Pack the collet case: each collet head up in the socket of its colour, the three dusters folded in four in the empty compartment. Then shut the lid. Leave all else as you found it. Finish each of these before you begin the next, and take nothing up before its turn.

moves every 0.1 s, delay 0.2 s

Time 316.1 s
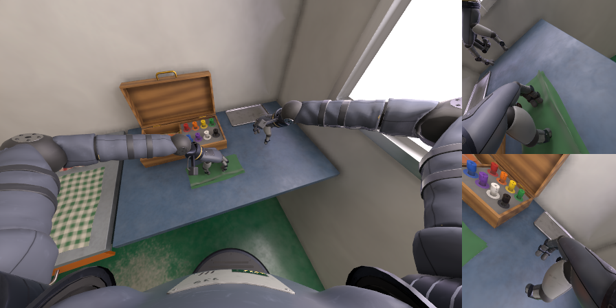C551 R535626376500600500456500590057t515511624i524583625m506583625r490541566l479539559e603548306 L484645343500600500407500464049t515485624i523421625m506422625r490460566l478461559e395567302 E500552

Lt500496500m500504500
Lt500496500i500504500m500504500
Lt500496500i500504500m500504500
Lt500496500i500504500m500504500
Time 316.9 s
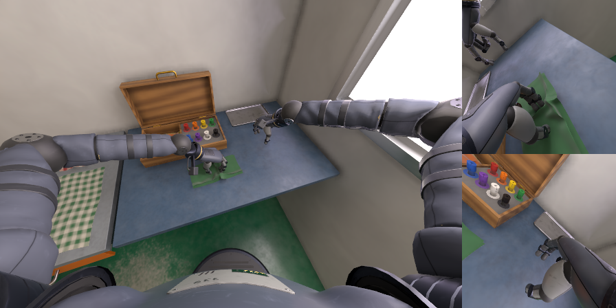C551 R535626376500600500456500590057t515511624i524583625m506583625r490541566l479539559e603548306 L484645343500600500407500464032t515478625i524430625m506431625r490460566l478461559e395567302 E500552

Lt500495499i500504500m500504500
Lt501494499i500504500m500504500
Lt501495500i500504500m500504500
Li500504500m500504500
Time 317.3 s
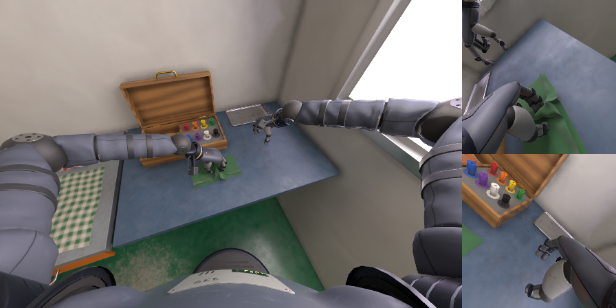C551 R535626376500600500456500590057t515511624i524583625m506583625r490541566l479539559e603548306 L484645343500600500407500464022t515473624i524435625m506436625r490460566l478461559e395567302 E500552

L499502499t500497500i500504500m500504500
Lt500495500i500504500m500504500
Lt500495500i500504500m500504501
Lt500495500i500504500m500504500
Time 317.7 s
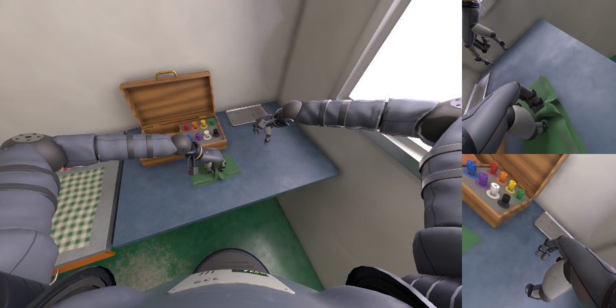C551 R535626376500600500456500590057t515511624i524583625m506583625r490541566l479539559e603548306 L484645343500600500407500464014t515469624i524440625m506440625r490460566l478461559e395567302 E500552

Lt500495500i500504500m500504500
Lt500494500i500504500m500505500
Li500504500
Lt500493499i500505500m500505500
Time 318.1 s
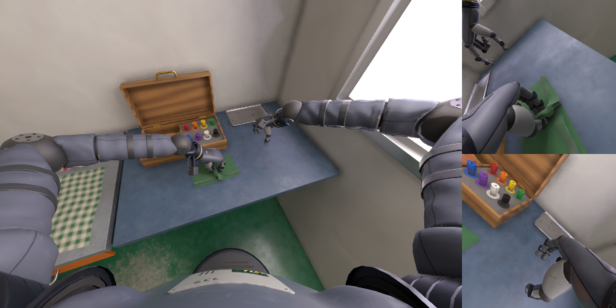C551 R535626376500600500456500590057t515511624i524583625m506583625r490541566l479539559e603548306 L484645343500600500407500464006t515466625i524444625m507444625r490460566l478461559e395567302 E500552

Lt500492499i500505500m500505500
Lt500496499i500506499m500505500
Lt501494498i500504499m499502499
Lt502478493i498508497m499508496r500500498l500500499
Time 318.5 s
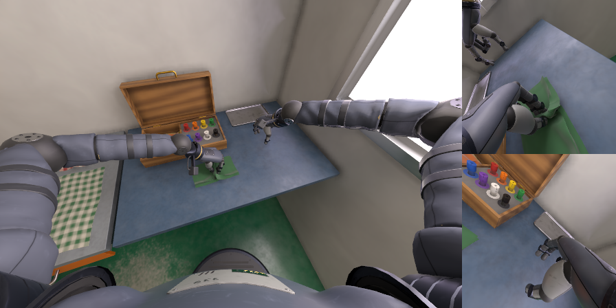C551 R535626376500600500456500590057t515511624i524583625m506583625r490541566l479539559e603548306 L484645343500600500407500464001t514465626i524449626m507448626r490460566l478461559e395567302 E500552

Lt504464485i495514494m498514492r500500497l501500497
Lt506456477i494519491m498519488
Li494520490r500500497
Lm498519488r500500497l501499498
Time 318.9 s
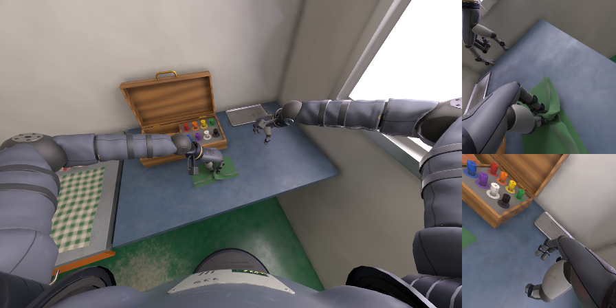C551 R535626376500600500456500590057t515511624i524583625m506583625r490541566l479539559e603548306 L484645343500600500407500464000t513462625i522449626m506449626r490460564l479461557e395567302 E500552

Ll501499498
Lr500500497l500500498
Ll500500498
Lr500500497l500500498
Ll500499498
Lm498520488r500499498
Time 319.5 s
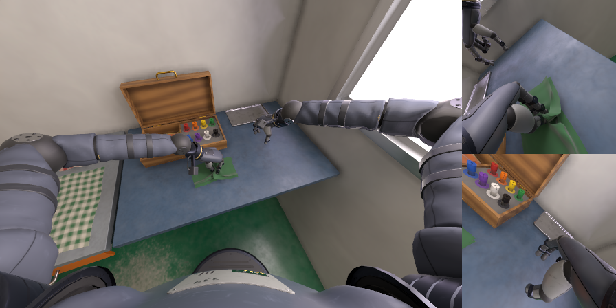C551 R535626376500600500456500590057t515511624i524583625m506583625r490541566l479539559e603548306 L484645343500600500407500464000t513462625i524451625m506449626r490460559l479460553e395567302 E500552

L499502500l500499499
L499499500l500499499
L499496499t507458477r499499499e498494500
L499492499
L500488500r499499499
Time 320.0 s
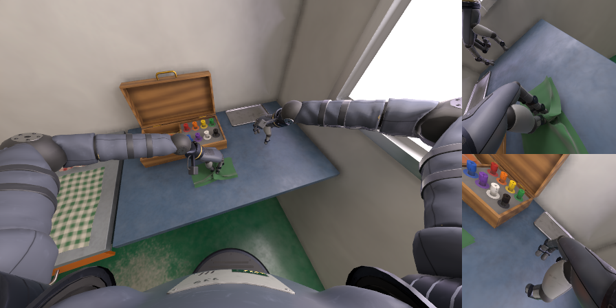C551 R535626376500600500456500590057t515511624i524583625m506583625r490541566l479539559e603548306 L483644343500600500407500464000t514461625i524451625m506449626r490459557l478459551e395566302 E500552

L500485500r500499499
L500484500
L500484500r500499499
L500486500
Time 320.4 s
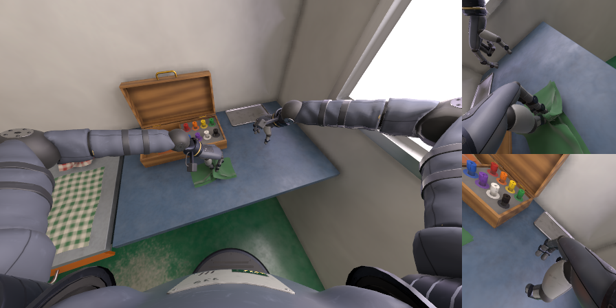C551 R535625376500600500456500590057t515511624i524583625m506583625r490541566l479539559e603548306 L483638343500600500407500464000t514461625i524451625m507449626r490458556l478458551e394563302 E500552

L500488500
L500491500
L500493500
L500495500
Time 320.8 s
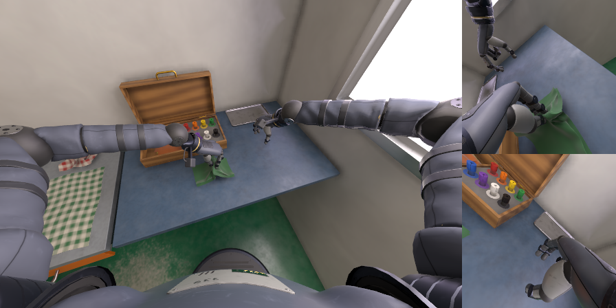C551 R535625376500600500456500590057t515511624i524583625m506583625r490541566l479539559e603548306 L483633343500600500407500464000t514461625i524451625m507449626r490457556l478458551e393560302 E500552

hold
hold
hold
hold
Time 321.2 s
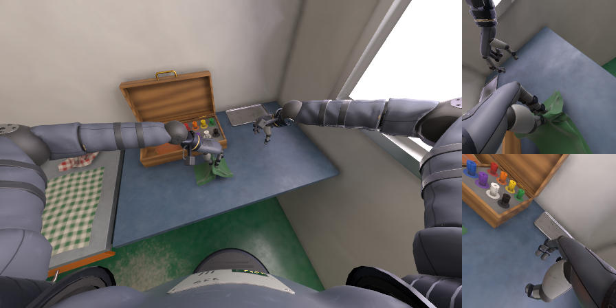C551 R535626376500600500456500590057t515511624i524583625m506583625r490541566l479539559e603548306 L483632343500600500407500464000t514461625i524451625m507449626r490457556l478458551e393560301 E500552

hold
L500498500
L501495500
L500491500
L500489499
L500487499e499491500
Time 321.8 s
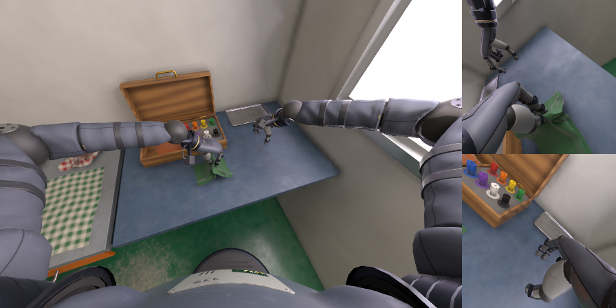C551 R535626376500600500456500590057t515511624i524583625m506583625r490541566l479539559e603548306 L484630343500600500407500464000t514461625i524451625m507449626r490457556l478458551e392559301 E500552

Re499496500 L500484500e498488499
L500482500
L500482500
L499484500
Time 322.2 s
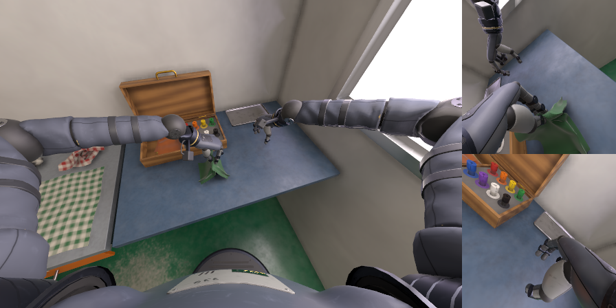C551 R535626376500600500456500590057t515511624i524583625m506583625r490541566l479539559e603547306 L483624343500600500407500464000t514461625i524451625m507449626r490457556l478458551e392555301 E500552

L500484500
L500486500
L501489500
L500492500
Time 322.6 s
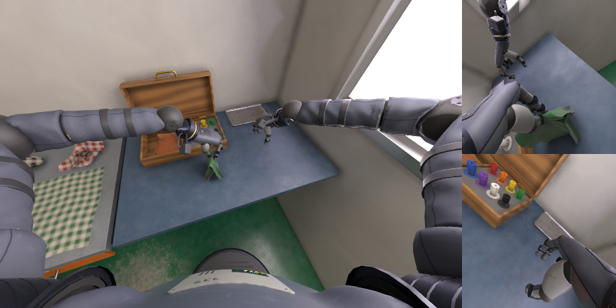C551 R535626376500600500456500590057t515511624i524583625m506583625r490541566l479539559e603547306 L483618343500600500407500464000t514461625i524451625m507449626r490457556l478458551e391553301 E500552

L500494500
hold
hold
hold
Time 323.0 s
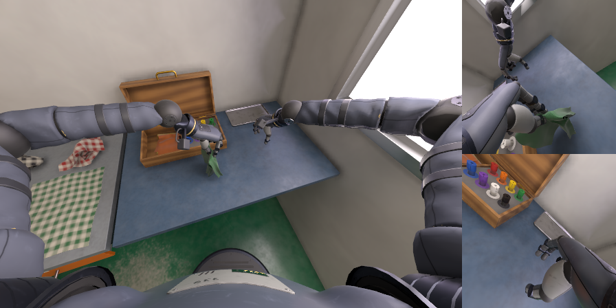C551 R535626376500600500456500590057t515511624i524583625m506583625r490541566l479539559e603547306 L483614343500600500407500464000t514461625i524451625m507449626r490457556l478458551e391551300 E500552

hold
hold
hold
hold
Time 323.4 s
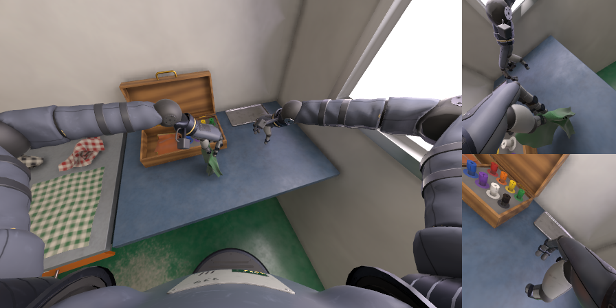C551 R535626376500600500456500590057t515511624i524583625m506583625r490541566l479539559e603547306 L483614343500600500407500464000t514461625i524451625m507449626r490457556l478458551e391551300 E500552

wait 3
L497499498500497500500
L494498497500494500500
L491497496500491500500
L488496495500488500500
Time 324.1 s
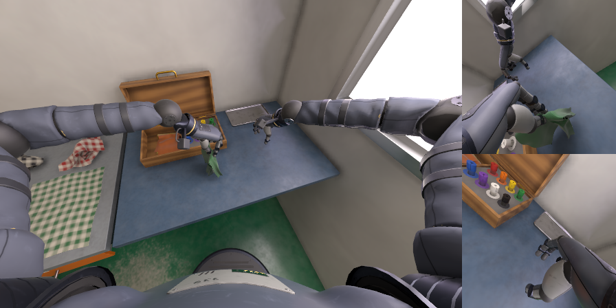C551 R535626376500600500456500590057t515511624i524583625m506583625r490541566l479539559e603547306 L483614342500600500408500462000t514461625i524451625m507449626r490457556l478458551e389551299 E500552

L486495494500485500500
L485495494500484500500e487494487
L484496494500484500500e488495487
L484495493500484500500e489497487
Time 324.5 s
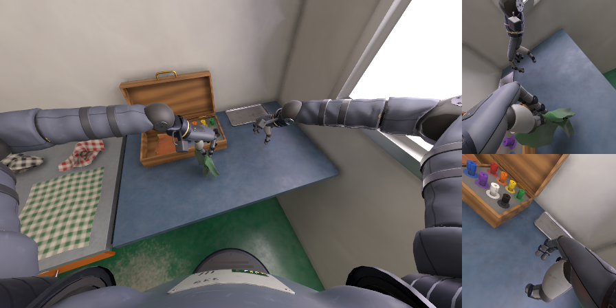C551 R535626376500600500456500590057t515511624i524583625m506583625r490541566l479539559e603547306 L477612340500600500417500444000t513461625i524451625m507449626r490457556l478458551e384549294 E500552

L484495493500483500500
L484495493500483500500
L484496494500484501500
L484496495500484501500
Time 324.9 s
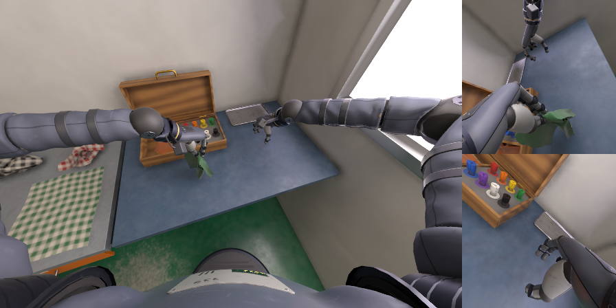C551 R535625376500600500456500590057t515511624i524583625m506583625r490541566l479539559e603546306 L470609337501600500433501426000t513461625i524451625m507448626r490457556l478458551e379548288 E500552

L483496496500484500500
L483497497500484500500
L483499499500484500500
L483500500500483501500
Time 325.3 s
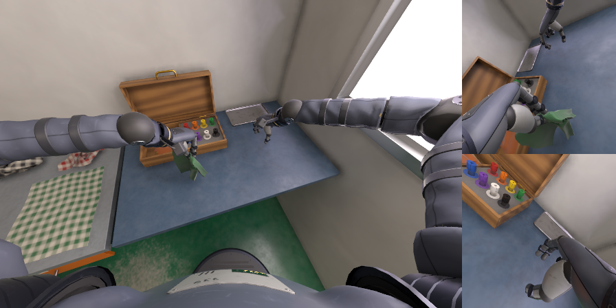C551 R535625376500600500456500590057t515511624i524583625m506583625r490541566l479539559e603546306 L463607335500600500453501412000t513461625i524451625m507448626r490457556l478458551e376548284 E500552

L483500502499483501500
L482500503499484500500e497498495
L481501503500484500500e497497495
L481501502500484501500
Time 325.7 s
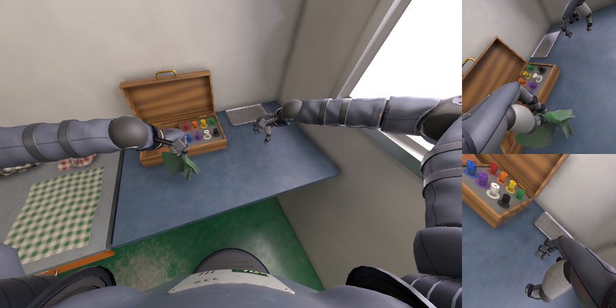C551 R535625376500600500456500590057t515511624i524583625m506583625r490541566l479539559e603546306 L456607336500600500474500403000t513461625i524451625m507448626r490457556l478458551e375549282 E500552

L482501502500484501500
L482501503500483500500
L482501504500483500500
L482500504500484501500
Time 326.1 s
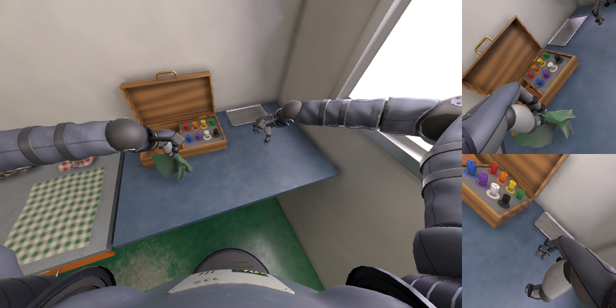C551 R535626376500600500456500590057t515511624i524583625m506583625r490541566l479539559e603547306 L447609337500600500501500400000t513461625i524451625m507448626r490457556l478458551e373549279 E500552

L485501504500484501500
L487502505500485500500
L487504509500490500500
L486506512
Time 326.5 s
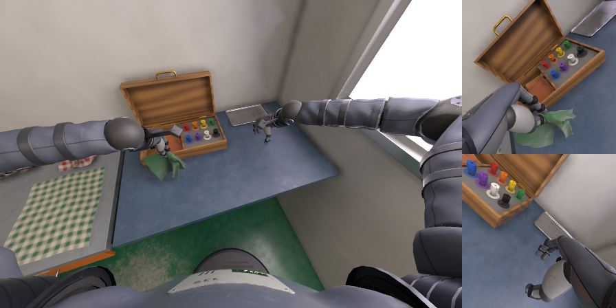C551 R535626376500600500456500590057t515511624i524583625m506583625r490541566l479539559e603547306 L441609339500600500523500403000t513461625i524451625m507448626r490457556l478458551e373550280 E500552

L488508514
L490509516
L492509518
L493510518e502501505
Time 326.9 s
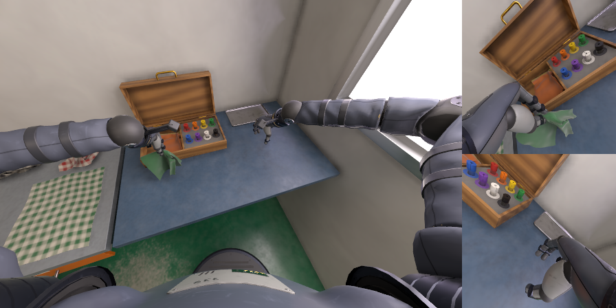C551 R535626376500600500456500590057t515511624i524583625m506583625r490541566l479539559e603547306 L435611343500600500532500405000t513461625i524451625m507448626r490457556l478458551e373551279 E500552

L492510518e502501505
L492509518501499500500e503501506
L493509517
L494509518
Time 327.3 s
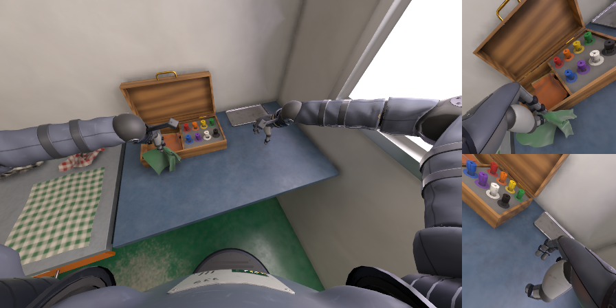C551 R535626376500600500456500590057t515511624i524583625m506583625r490541566l479539559e603547306 L431616351500600500531500405000t513461625i524451625m507448626r490457556l478458551e374552281 E500552

L494510518
L494509518500500500500
L494509518
L493509518
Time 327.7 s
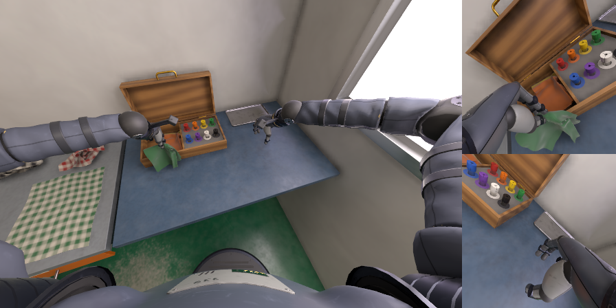C551 R535626376500600500456500590057t515511624i524583625m506583625r490541566l479539559e603547306 L428620359500600500532500405000t513461625i524451625m507448626r490457556l478458551e376553284 E500552

L494508518
L494507519
L494506520
L493505520e508500510
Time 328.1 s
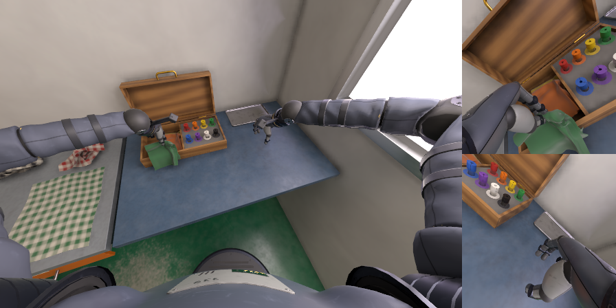C551 R535626376500600500456500590057t515511624i524583625m506583625r490541566l479539559e603547306 L426624367500600500532500405000t513461625i524451625m507448626r490457556l478458551e378555287 E500552

L493505519e508498510
L493505519e508502509
L494507519e508506508
L494509518e509506509
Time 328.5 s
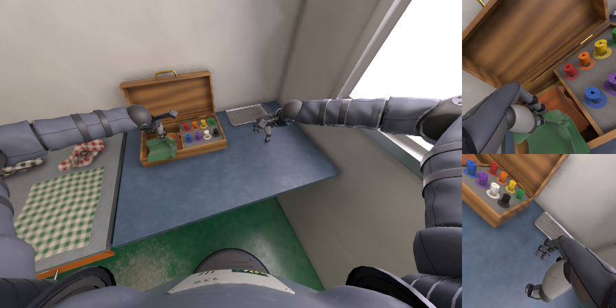C551 R535625376500600500456500590057t515511624i524583625m506583625r490541566l479539559e603546306 L422626377500600500532500405000t513461625i524451625m507448626r490457556l478458551e383555292 E500552

L494510517e509506509
L494509517e509504509
L496509514
L497508510
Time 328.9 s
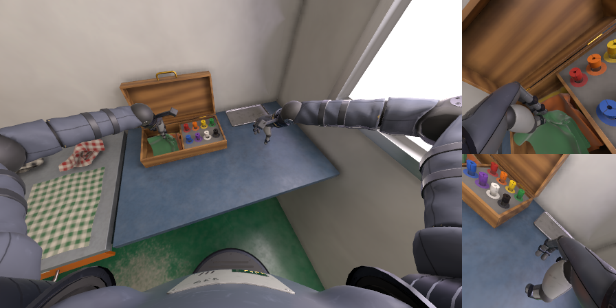C551 R535626376500600500456500590057t515511624i524583625m506583625r490541566l479539559e603547306 L420631385500600500532500405000t513461625i524451625m507448626r490457556l478458551e387558296 E500552

L498506506
L498504504
L499502502
hold
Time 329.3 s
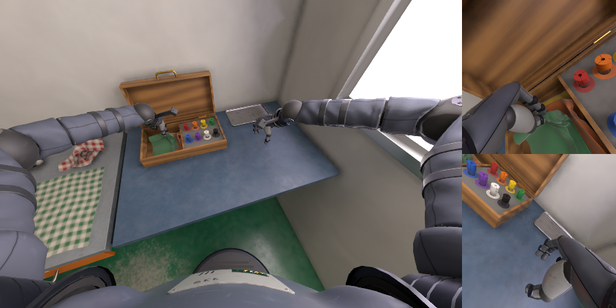C551 R535625376500600500456500590057t515511624i524583625m506583625r490541566l479539559e603547306 L418634389500600500532500405000t513461625i524451625m507448626r490457556l478458551e389559298 E500552

hold
L500500501t507460478i494518491
L499500502t505472486i496509495m499511492r500501502l500501501
L499499502t503497497i500491500m500493498r500502507l501501503
L499499503t502516499i502479500m499483499r500502506l501502507
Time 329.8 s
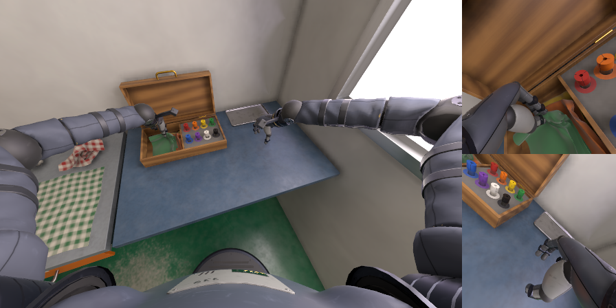C551 R535625376500600500456500590057t515511624i524583625m506583625r490541566l479539559e603547306 L418634389500600500532500405000t513461625i524451625m507448626r490457556l478458551e389560298 E500552

L499499504t501520500i500479500m498481500l500501505
L499499503t501520501i500483500m498484501r500500502
L499498503t500508501i499493500m499493501r500500502l500500502
L499498503i500499500m500499500r500500502l501501502
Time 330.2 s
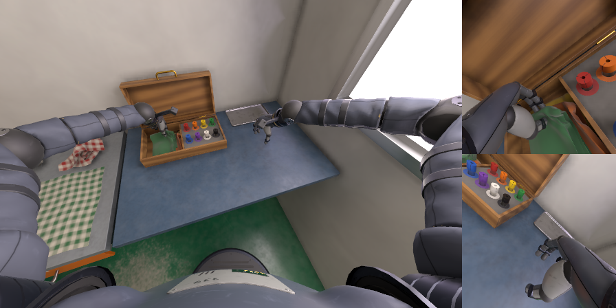C551 R535625376500600500456500590057t515511624i524583625m506583625r490541566l479539559e603547306 L418634391500600500532500405028t515475624i524431625m507431625r490460562l478460557e390560299 E500552

L499498503t500499500r500500502l500500502
L499497503r500500502l500500501
L499496503
L500497502
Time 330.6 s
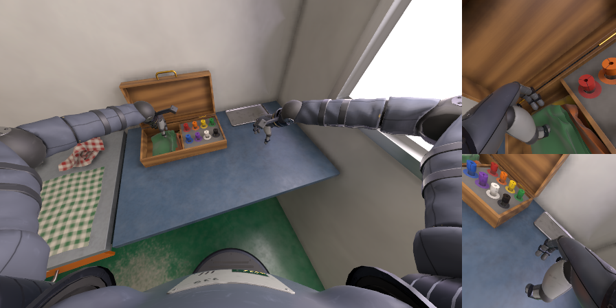C551 R535625376500600500456500590057t515511624i524583625m506583625r490541566l479539559e603547306 L417633392500600500532500405036t515479624i524428625m506427625r490460565l478461559e391560300 E500552

L500498501
hold
hold
hold
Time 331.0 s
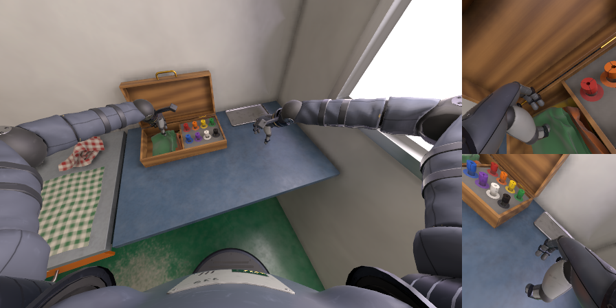C551 R535625376500600500456500590057t515511624i524583625m506583625r490541566l479539559e603547306 L417632393500600500532500405035t515478624i524428625m506427625r490460566l478461559e391560300 E500552

L500497500
L500494499
L500491499
L500489498
L499487495
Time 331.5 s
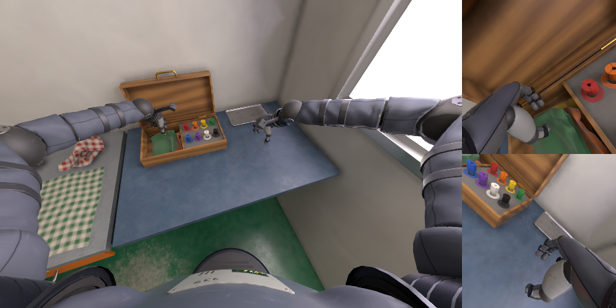C551 R535625376500600500456500590057t515511624i524583625m506583625r490541566l479539559e603547306 L417631393500600500532500405035t515478624i524428625m506427625r490460566l478461559e391559300 E500552

L499486492
L500487489
L500489487
L500492488
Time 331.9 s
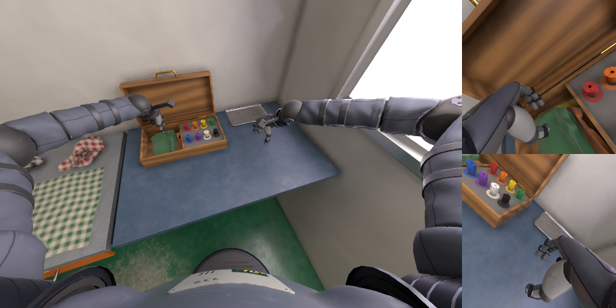C551 R535625376500600500456500590057t515511624i524583625m506583625r490541566l479539559e603547306 L417625391500600500532500405035t515478624i524428625m506427625r490460566l478461559e387556297 E500552

L500493491e494493494
L501495493
L500496495
hold
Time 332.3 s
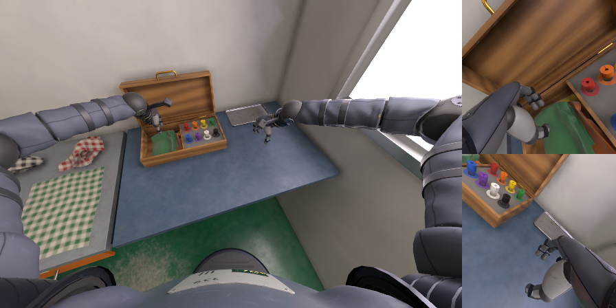C551 R535626376500600500456500590057t515511624i524583625m506583625r490541566l479539559e603547306 L417622386500600500532500405035t515478624i524428625m506428625r490460566l478461559e385555294 E500552

hold
hold
L502502500t500492500i500508500m500508500
L505503500t500497500i500502500m500502500
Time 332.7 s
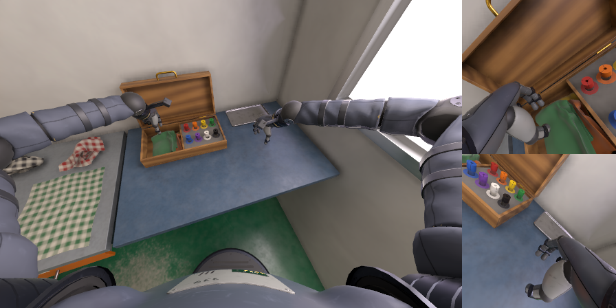C551 R535626376500600500456500590057t515511624i524583625m506583625r490541566l479539559e603547306 L417621385500600500532500405035t515478624i524428625m506428625r490460566l478461559e384554294 E500552

L507505501t501485497i499508499m500507498r500500498l501500499
L509507502t500496500i500505500m500505500r500500501l501500500
L510509502i500504500m500504500r500500501
L512509502t499501501i500503500m500503501l500500501
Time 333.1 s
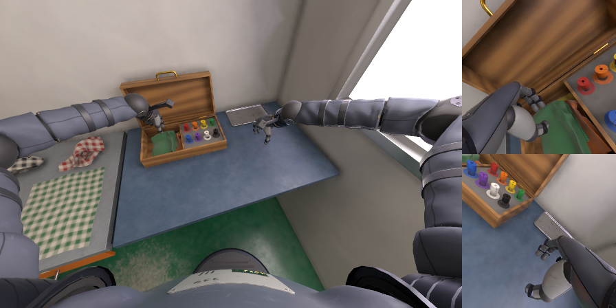C551 R535626376500600500456500590057t515511624i524583625m506583625r490541566l479539559e603547306 L420623386500600500532500405017t516467623i523435625m506435624r490460565l479461559e385555295 E500552

L512509502t500499500m500501500
L512509502t501484495i499509497m499508497r500500498l500500498
L510511503t500499500i500501500m500502500r500501500l500501500
L507512504t500494498i500503499m500503499r500500499l500500499
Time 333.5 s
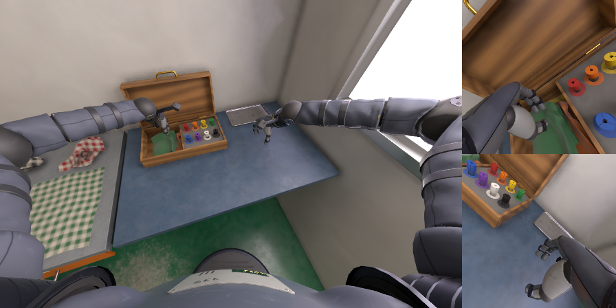C551 R535626376500600500456500590057t515511624i524583625m506583625r490541566l479539559e603547306 L424627386500600500532500405015t515468624i523438625m506437625r490460566l479461560e388557297 E500552

L505513505t499507503i501496502m501498502r500500501l500500501
L502513507t500497500i500501500m500502500r500499499l500499500
L499511510t500505502i500497501m500498501r500500501l500500501
L498509512i500499501e510502508
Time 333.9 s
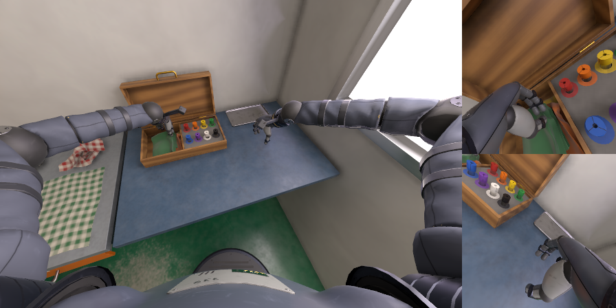C551 R535626376500600500456500590057t515511624i524583625m506583625r490541566l479539559e603547306 L427632388500600500532500405009t515464623i524440625m506440625r490460565l478461559e391560300 E500552

L498507511
L497504510
L497504508
L499503506
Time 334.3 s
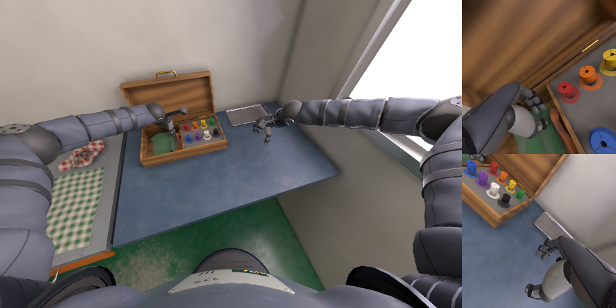C551 R535626376500600500456500590057t515511624i524583625m506583625r490541566l479539559e603547306 L426636394500600500532500405013t515467625i524439626m506439625r490460566l478461560e395561303 E500552

L499502503
L500500501
hold
hold
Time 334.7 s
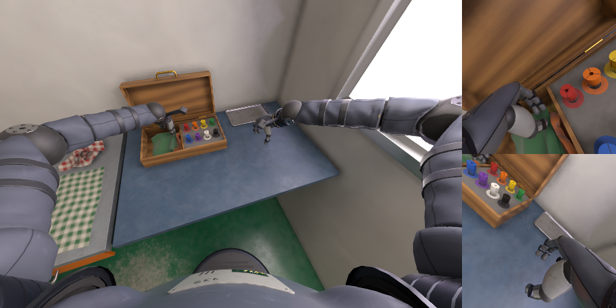C551 R535626376500600500456500590057t515511624i524583625m506583625r490541566l479539559e603547306 L425637395500600500532500405013t515467625i524439626m506439625r490460566l478461560e397562304 E500552

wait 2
L500496500
L499492500
L499487499
L499484498t500504500i500497499m500497500
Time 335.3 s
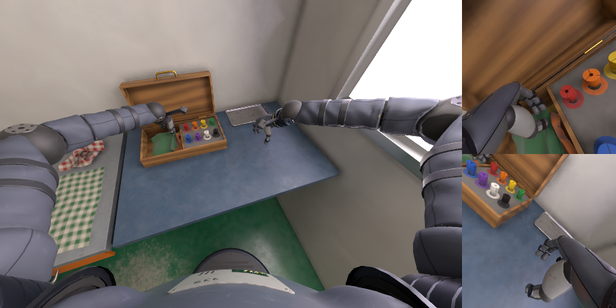C551 R535626376500600500456500590057t515511624i524583625m506583625r490541566l479539559e603547306 L426636395500600500532500405013t515467625i524439626m506439625r490460566l478461560e397562304 E500552

L499480497t500505500i500495499m500496500
L500477495m500496500
L499478492
L498479490
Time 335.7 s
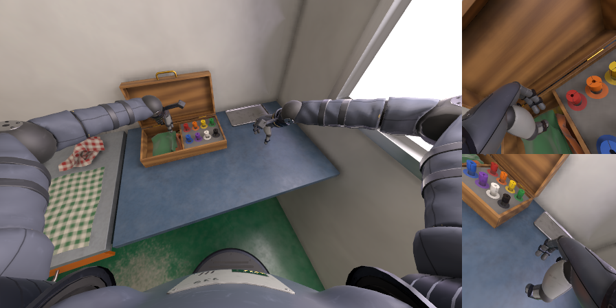C551 R535626376500600500456500590057t515511624i524583625m506583625r490541566l479539559e603547306 L425627394500600500532500405021t515472625i524435625m506435625r490460566l478461560e394558302 E500552

L498482491e491488493
L498485492
L500489494
L500493496
